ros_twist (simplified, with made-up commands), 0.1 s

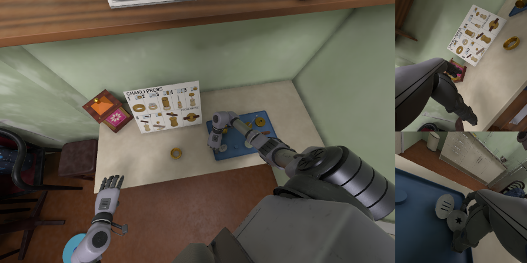R 302 -292 15, 0 -1 -100, -56 83 -1, 31, tips 15 15 111, 24 77 111, 5 43 69, -11 40 61, -27 38 56. L 439 240 201, 41 2 -91, -65 71 -28, 96, tips 15 12 123, 26 -105 124, 5 -106 125, -16 -106 122, -40 -102 103. Base. Camera 201 -38 913, 26 -25 -93, -68 -73 0

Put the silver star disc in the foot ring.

right_twist: {linear: {x: 0.001, y: 0.001, z: 0.014}, angular: {x: 0.00, y: 0.00, z: 0.00}}
right_gripper: {position: 0.015}
right_thumb: {thumb_x: -0.010, thumb_y: -0.001, thumb_z: 0.000}
right_index: {index_x: 0.000, index_y: 0.000, index_z: 0.000}
right_middle: {middle_x: 0.000, middle_y: 0.000, middle_z: 0.000}
right_ring: {ring_x: 0.000, ring_y: 0.000, ring_z: 0.000}
right_little: {little_x: 0.000, little_y: 0.000, little_z: 0.000}
left_twist: {linear: {x: 0.000, y: 0.000, z: 0.000}, angular: {x: 0.00, y: 0.00, z: 0.00}}
left_gripper: {position: 0.096}
left_thumb: {thumb_x: 0.000, thumb_y: 0.000, thumb_z: 0.000}
left_index: {index_x: 0.000, index_y: 0.000, index_z: 0.000}
left_middle: {middle_x: 0.000, middle_y: 0.000, middle_z: 0.000}
left_ring: {ring_x: 0.000, ring_y: 0.000, ring_z: 0.000}
left_little: {little_x: 0.000, little_y: 0.000, little_z: 0.000}
cmd_vel: {linear: {x: 0.000, y: 0.000}, angular: {z: 0.00}}
